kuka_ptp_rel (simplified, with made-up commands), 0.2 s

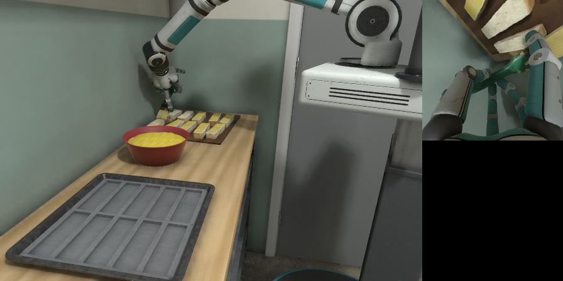R joints -6 63 68 -65 53 33, 797 -111 959, 30 -70 -64, 94 32 9, 18, tips 0 -17 147, 89 -29 145, 10 13 146, -11 14 147, -96 -31 142. Torso joints 764. Base. Camera -24 902 1205, 49 -80 -34, -85 -52 2

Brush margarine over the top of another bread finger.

PTP_REL {A1 -1.19, A2 -2.52, A3 1.80, A4 0.96, A5 1.11, A6 -0.32}
GRIP(3.3)
